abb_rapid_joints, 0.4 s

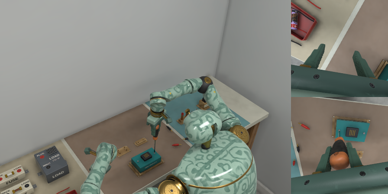R joints 128 20 -93 103 -101 110 36, 441 -40 219, 1 0 -100, -19 98 0, 33. L joints 120 68 -101 126 -131 98 38, 490 306 131, 34 5 -94, 16 -99 1, 66. Torso joints 229. Base. Camera -365 853 1373, 56 -56 -61, -70 -72 2
T_ROB_R: MoveAbsJ [128.4,20.2,-93.1,103.3,-101.3,109.5,36.4], vmax, fine, tool0;
T_ROB_R: g_MoveTo 32.7;
T_ROB_L: MoveAbsJ [120.3,68.4,-101.4,126.0,-130.6,98.3,37.6], vmax, fine, tool0;
T_ROB_L: g_MoveTo 66.1;
Set_torso [228.6];
Set_base [0.0,0.0,0.0];

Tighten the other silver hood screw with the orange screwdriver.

T_ROB_R: MoveAbsJ [131.6,18.8,-93.6,100.2,-98.4,110.5,6.2], vmax, fine, tool0;
T_ROB_R: g_MoveTo 0.0;
T_ROB_L: MoveAbsJ [120.2,68.5,-101.5,126.0,-130.6,98.2,37.5], vmax, fine, tool0;
Set_base [-0.1,0.0,0.0];
